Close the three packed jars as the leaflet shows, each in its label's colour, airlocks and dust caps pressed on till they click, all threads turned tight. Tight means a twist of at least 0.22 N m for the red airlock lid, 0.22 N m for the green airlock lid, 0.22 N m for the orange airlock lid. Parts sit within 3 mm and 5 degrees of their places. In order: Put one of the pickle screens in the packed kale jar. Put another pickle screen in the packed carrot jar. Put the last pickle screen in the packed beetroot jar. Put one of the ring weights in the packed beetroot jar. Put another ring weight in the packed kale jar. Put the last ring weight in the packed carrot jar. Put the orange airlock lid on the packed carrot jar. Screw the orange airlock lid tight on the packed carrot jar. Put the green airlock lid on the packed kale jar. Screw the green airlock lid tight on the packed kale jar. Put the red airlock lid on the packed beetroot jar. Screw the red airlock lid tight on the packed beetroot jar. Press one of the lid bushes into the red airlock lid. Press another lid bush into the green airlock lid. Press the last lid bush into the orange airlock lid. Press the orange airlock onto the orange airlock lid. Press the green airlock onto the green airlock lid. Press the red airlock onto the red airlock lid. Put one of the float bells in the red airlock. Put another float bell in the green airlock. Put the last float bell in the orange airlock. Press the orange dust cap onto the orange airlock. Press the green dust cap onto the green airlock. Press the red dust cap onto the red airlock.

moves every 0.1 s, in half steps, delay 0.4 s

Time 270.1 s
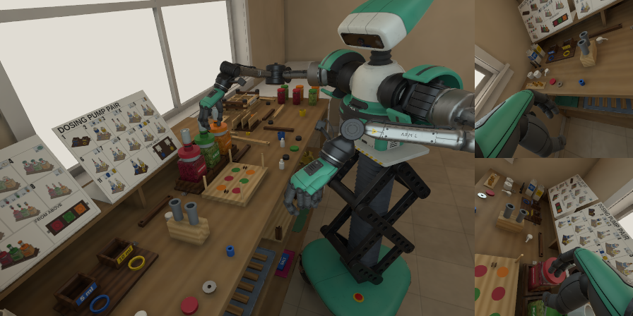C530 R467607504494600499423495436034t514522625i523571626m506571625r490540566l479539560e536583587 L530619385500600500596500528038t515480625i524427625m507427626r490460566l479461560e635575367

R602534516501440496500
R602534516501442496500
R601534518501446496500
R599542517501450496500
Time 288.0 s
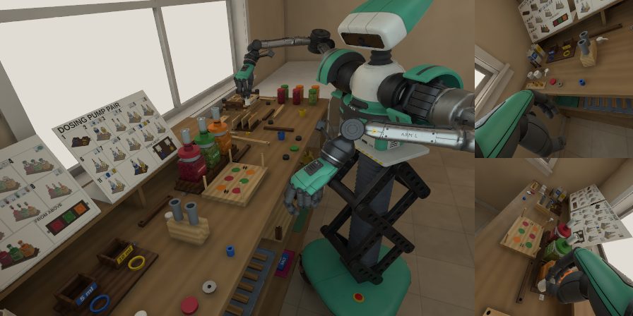C530 R497598568501600499437500422002t514538625i524554626m506557625r490542558l478541553e589556615 L530619385500600500596500528038t515480625i524427625m507427626r490460566l479461560e635575367

R466496495502508501500e435578462
R466492487502506501500e440548459
R463492484502504501500e450522465
R450494478502504501500e446510459
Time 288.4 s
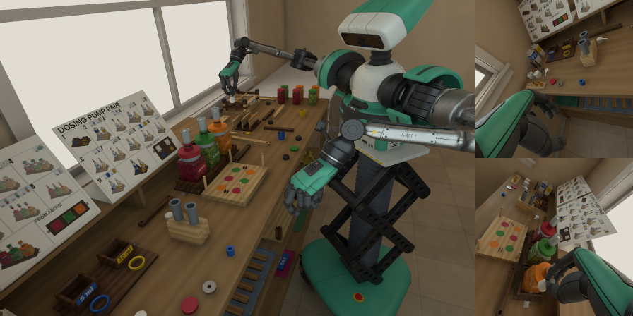C530 R481593565500600499429500430002t514538625i524554626m506557625r490542558l478541553e568578613 L530619385500600500596500528038t515480625i524427625m507427626r490460566l479461560e635575367

R435492473e435504447
R436494469
R448498473
R472498483
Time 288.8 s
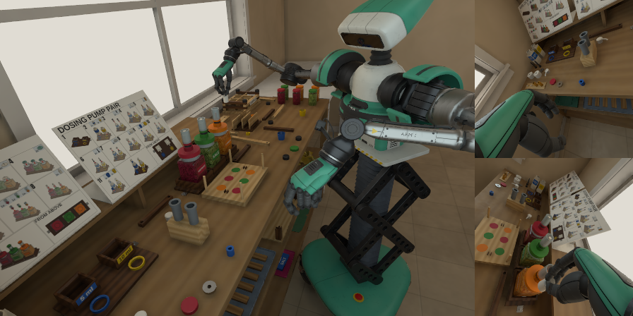C530 R474592563501600499426500433002t514538625i524554626m506557625r490542558l478541553e555590605 L530619385500600500596500528038t515480625i524427625m507427626r490460566l479461560e635575367

R492498493
hold
R501500503
R499502502
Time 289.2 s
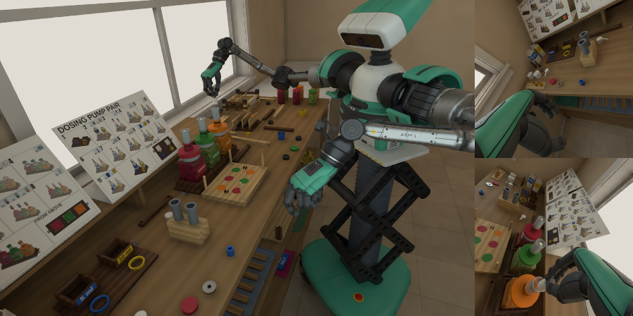C530 R462591557501600500425501434002t514538625i524554626m506557625r490542558l478541553e543590595 L530619385500600500596500528038t515480625i524427625m507427626r490460566l479461560e635575367

R502512501497500501500
R508524501496500501500
R508526501
R506524500
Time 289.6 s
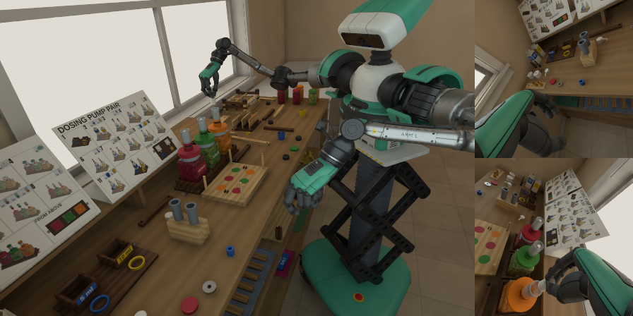C530 R461591556500600500425500434002t514538625i524554626m506557625r490542558l478541553e542590594 L530619385500600500596500528038t515480625i524427625m507427626r490460566l479461560e635575367

R502520501
R500518500
R500518500
R501518498
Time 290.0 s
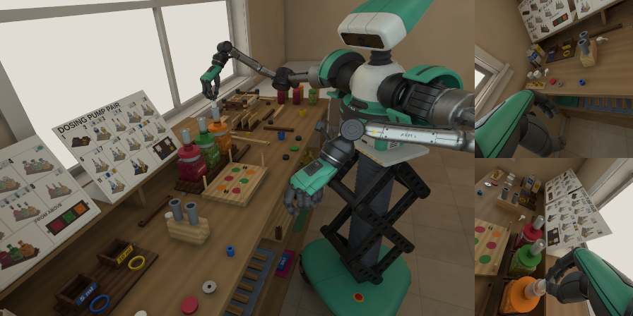C530 R462595556500600498425499434002t514538625i524554626m506557625r490542558l478541553e545592596 L530619385500600500596500528038t515480625i524427625m507427626r490460566l479461560e635575367

R500518500
R500516500
R500516500
R500516500
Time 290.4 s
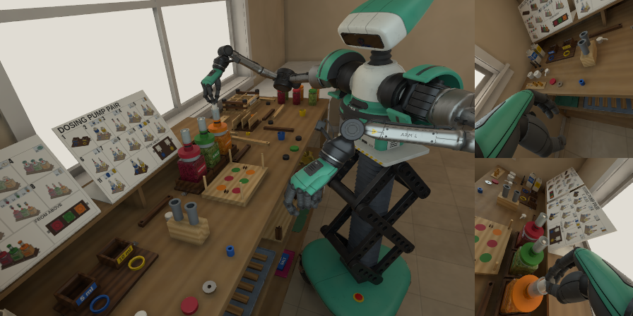C530 R462599556500600498425499434002t514538625i524554626m506557625r490542558l478541553e547593597 L530619385500600500596500528038t515480625i524427625m507427626r490460566l479461560e635575367

R502510501
hold
R500500500
hold
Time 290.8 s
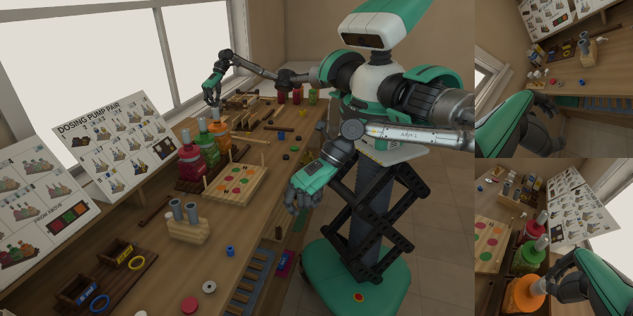C530 R462603556500600498425498434002t514538625i524554626m506557625r490542558l478541553e548595598 L530619385500600500596500528038t515480625i524427625m507427626r490460566l479461560e635575367

Rt502508498i499495499m500496499l500500499
R500500500t501503499i500498499m500499499l500500499
R500502500t500499500i500501500m500501500l500500501
Rt500499500l500500501
Rt500498500i499502500m500502500
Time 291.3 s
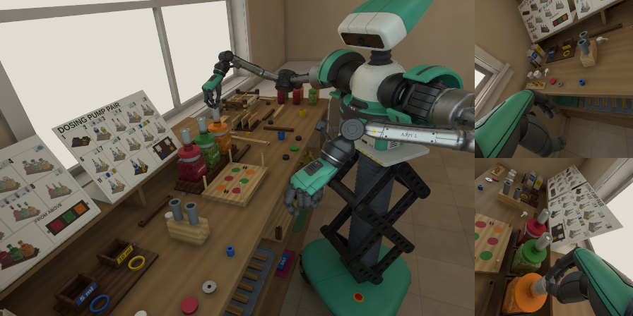C530 R462604556500600498425499434002t514538625i524554626m506557625r490542558l478541553e548595599 L530619385500600500596500528038t515480625i524427625m507427626r490460566l479461560e635575367

Rt500497500i499502500m500502500
Rt500493500i500506500m500505500r500500501
Rt500491500i500508499m500507500r500499504l500500502
Rt501491500i500508499m500505500r500499505l500500503
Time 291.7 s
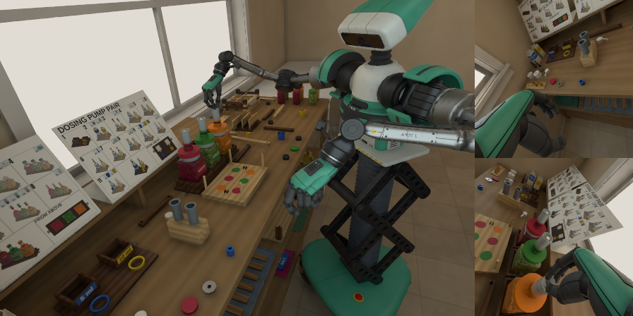C530 R462604556500600498425498434005t514538625i524556626m506559626r490542558l478541553e548595599 L530619385500600500596500528038t515480625i524427625m507427626r490460566l479461560e635575367

Rt501496500m500501500r500500504l501499505
Rt501501500i500501500r500500502l501498503
Ri500498500r500500502l501499503
Rt500502500i500497500m501499500
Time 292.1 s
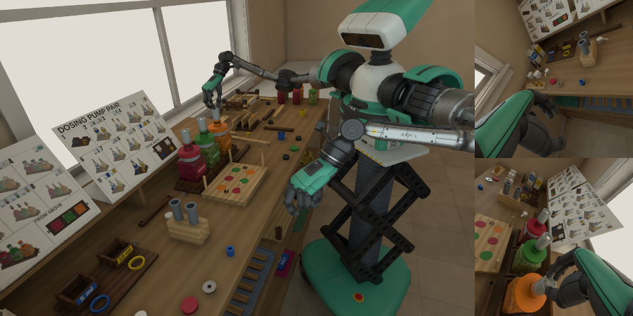C530 R462604556500600498425499434017t514531625i524562625m506565625r490542560l478541554e548595599 L530619385500600500596500528038t515480625i524427625m507427626r490460566l479461560e635575367

Rr500500502
Rr500499501
Rm500499500r500499501
hold
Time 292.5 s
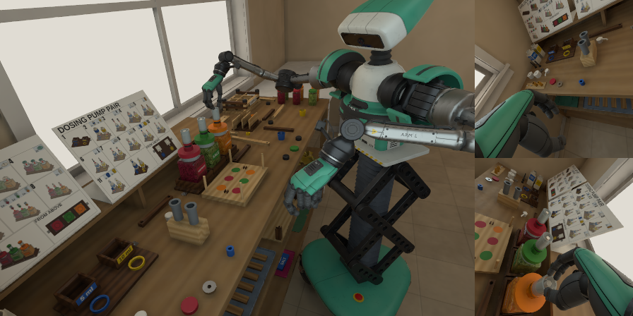C530 R462604556500600498425499434019t515530625i524564625m506565625r490541564l479539558e548595599 L530619385500600500596500528038t515480625i524427625m507427626r490460566l479461560e635575367

hold
R502484507500514500500t500495500i500506500m500506500r500500501
R506470514500530500500t500489500i500511501m499514500
R509470524500546500500t500484500i500516500m500517500
R513484532502556501500t500482500i500517500m500518500
R512494533502562501500t500485500i500515500m500513500
R512500533500564500500m500507500
